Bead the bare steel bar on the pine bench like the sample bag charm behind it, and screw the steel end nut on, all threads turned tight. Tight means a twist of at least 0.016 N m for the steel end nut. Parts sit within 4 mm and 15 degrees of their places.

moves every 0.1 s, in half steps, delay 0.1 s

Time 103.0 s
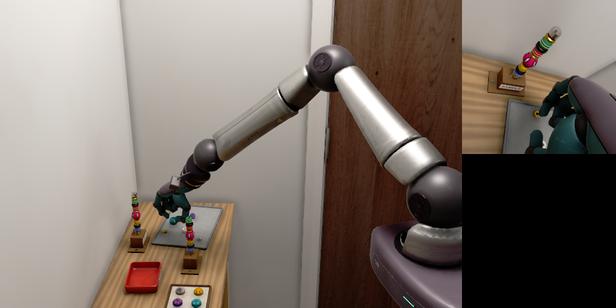C525 R457696571500600500418500557010t517529606i518565608m506543574r490540566l478539559e551587542

R463544561
R476528539
hold
R497504508
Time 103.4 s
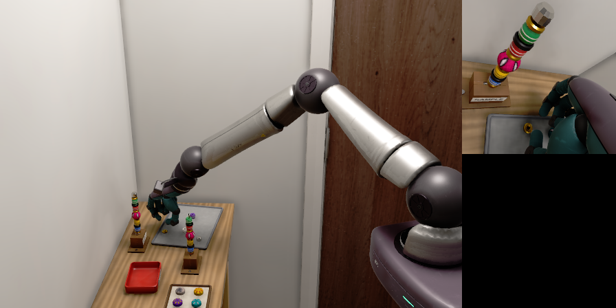C525 R451703580501600499423501564010t517529606i518565608m506543574r490540566l478539559e545600545

hold
hold
hold
R504506499
R503516497
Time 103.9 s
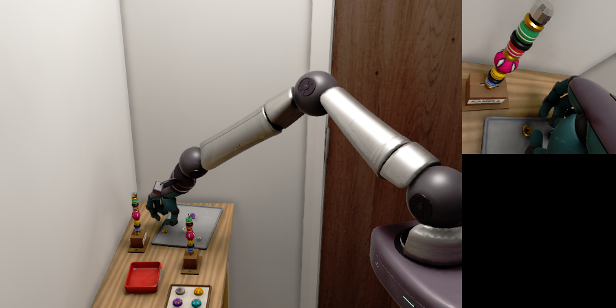C525 R451703581500600500423500564010t517529606i518565608m506543574r490540566l478539559e544602545

R503526497
R503530497
R502528499
R502520499501500502500
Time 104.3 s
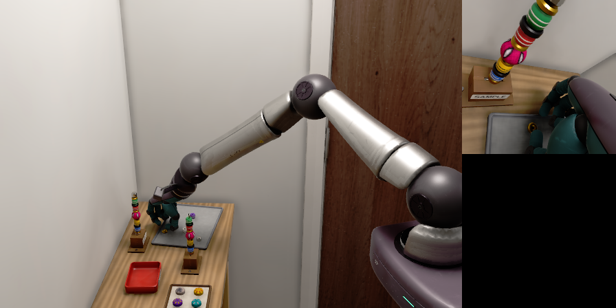C525 R451708581500600500424501564010t517529606i518565608m506543574r490540566l478539559e543604545

R502512499
Re491498493
hold
hold
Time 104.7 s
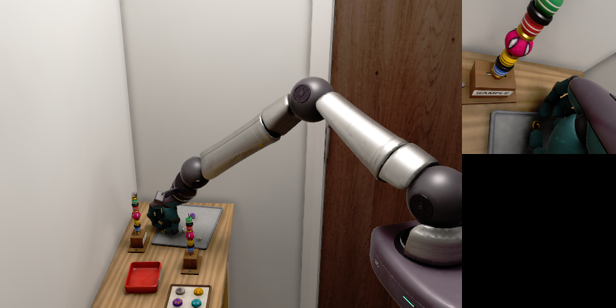C525 R451710581500600500424500564010t517529606i518565608m506543574r490540566l478539559e542605545

hold
hold
R505500496
R508500493
R510500492
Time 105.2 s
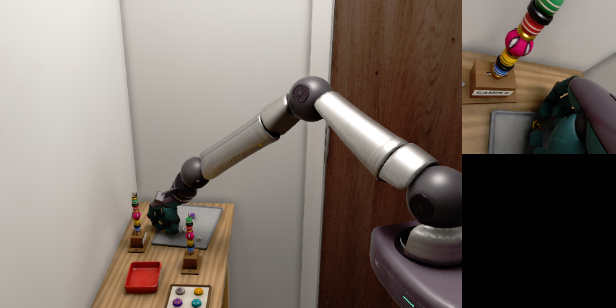C525 R451710581500600500424500564010t517529606i518565607m506543574r490540566l478539559e541604544

R510500492
R510502492
R512502491
R511502489i499500501
